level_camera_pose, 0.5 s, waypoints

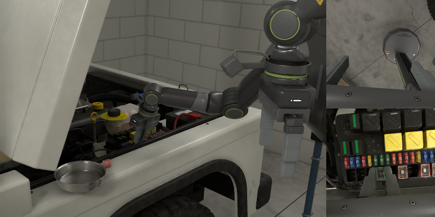R -75 610 1430, -24 94 23, 69 0 73, 14. L 191 272 599, 0 100 0, -3 0 100, 110. Camera 607, 1 32 95, 100 -3 0
R481653608476594523569500573014 L548568400500600500497500600110

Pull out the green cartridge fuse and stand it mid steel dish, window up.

R479634601474594523566500575000 L549568399500600500497500600110
